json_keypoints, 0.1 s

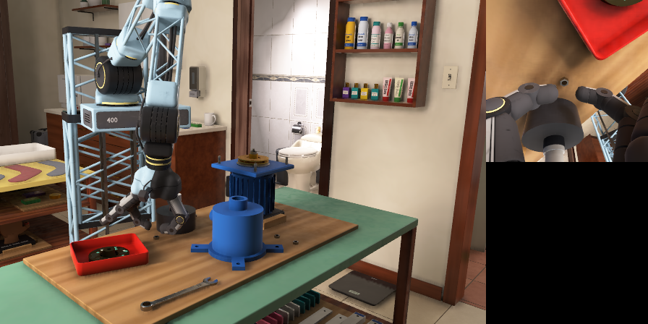R 661 -82 838, -20 1 -98, -67 -73 13, 23, tips 0 -24 158, 30 124 158, 0 22 160, -30 125 157. Base. Camera 1687 -441 1240, -84 50 -21, 51 86 2
{"arm": {"points": [684.8, -83.7, 955.3, 675.4, -66.6, 835.0, 646.7, -97.8, 840.4], "thumb": [0.0, -24.2, 158.2], "index": [30.3, 123.9, 157.8], "middle": [0.0, 21.9, 160.4], "ring": [-30.3, 124.5, 157.0]}, "base": [0.0, 0.0, 0.000]}

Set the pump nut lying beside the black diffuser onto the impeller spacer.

{"arm": {"points": [683.0, -84.2, 939.6, 674.6, -66.7, 819.3, 645.9, -97.9, 824.4], "thumb": [0.0, -24.9, 158.3], "index": [30.3, 124.4, 157.2], "middle": [0.0, 21.4, 160.3], "ring": [-30.3, 123.9, 157.7]}}
